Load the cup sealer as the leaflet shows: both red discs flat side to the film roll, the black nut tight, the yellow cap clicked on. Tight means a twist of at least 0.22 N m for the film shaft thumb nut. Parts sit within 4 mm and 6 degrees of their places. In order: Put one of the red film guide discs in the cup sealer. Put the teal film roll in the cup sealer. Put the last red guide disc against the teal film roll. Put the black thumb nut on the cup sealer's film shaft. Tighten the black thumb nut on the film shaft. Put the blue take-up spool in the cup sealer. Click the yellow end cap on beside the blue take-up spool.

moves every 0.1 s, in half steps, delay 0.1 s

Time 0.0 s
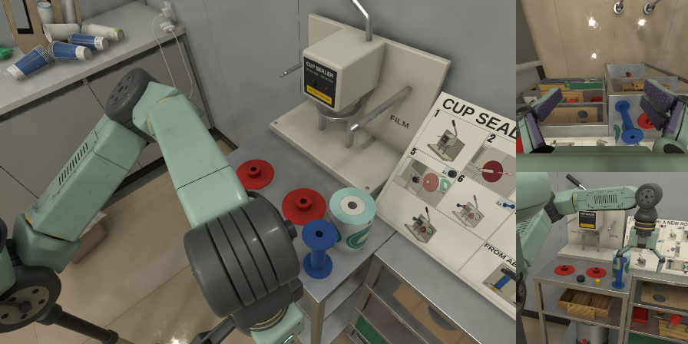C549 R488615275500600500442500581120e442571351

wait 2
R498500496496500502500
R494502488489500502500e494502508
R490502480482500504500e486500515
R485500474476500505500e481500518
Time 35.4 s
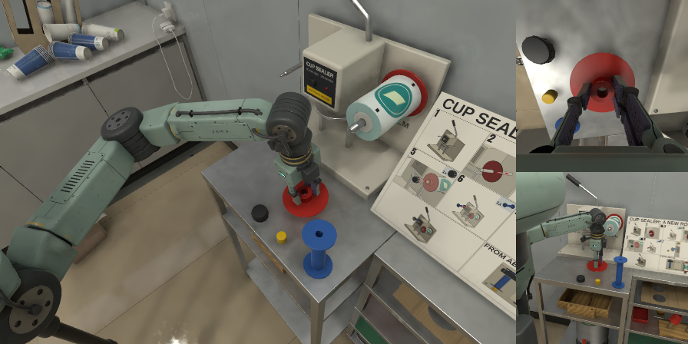C549 R507645356516598512577480560036e412602373

R505462494523500470500
R505464494523500470500
R506462495523500470500
R507462498523500470500
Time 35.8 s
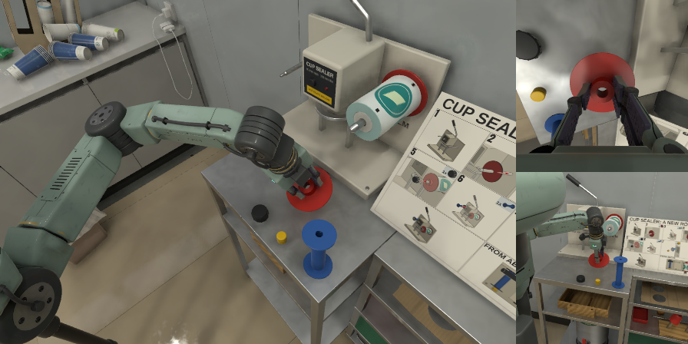C549 R508638355534590527571457555036e407600374

R508464499523500470500e475488504
R511464498523500470500e478488503
R513464500522500471500e483492502
R516466502522500471500e489498502
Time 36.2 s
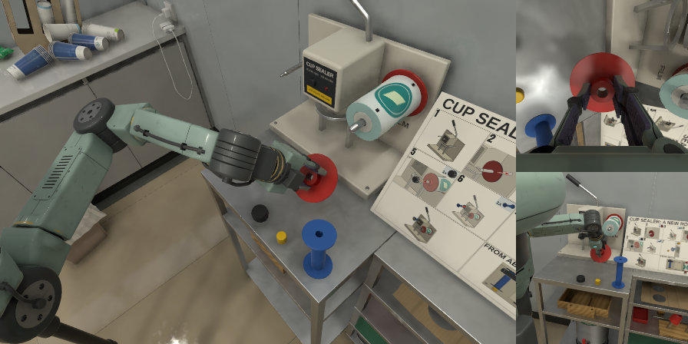C549 R510630354553575541559433546036e401598375

R518468503524500471500e490502503
R518468506524500471500e490500503
R520466507523500470500
R523468510523500470500
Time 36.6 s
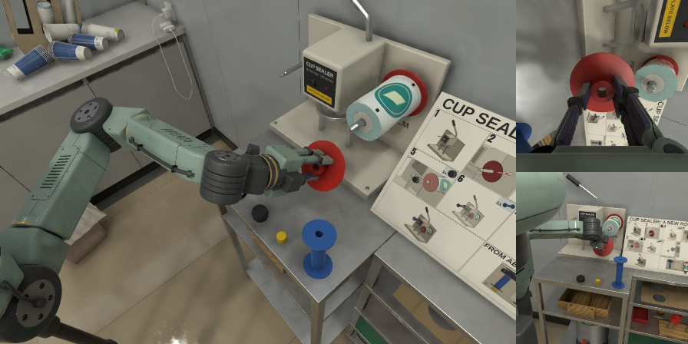C549 R514622356568550553540414531036e399598376

R523470510523500470500
R526470509524500471500
R527468510524500471500
R527470510523500470500
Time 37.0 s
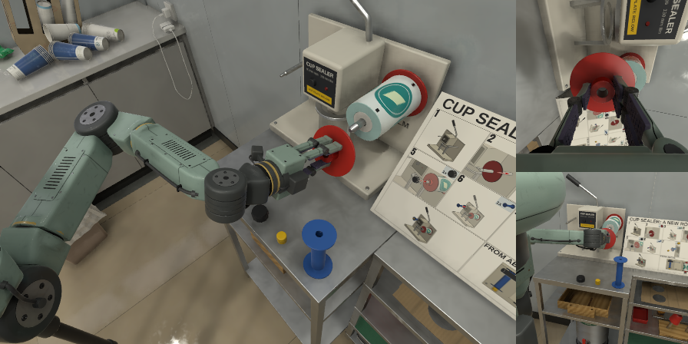C549 R519616357576528559523404517036e400600376

R523474510522500471500e510518500
R517476508518500476500e508508499
R514480505513500482500e508508499
R509488502508500489500
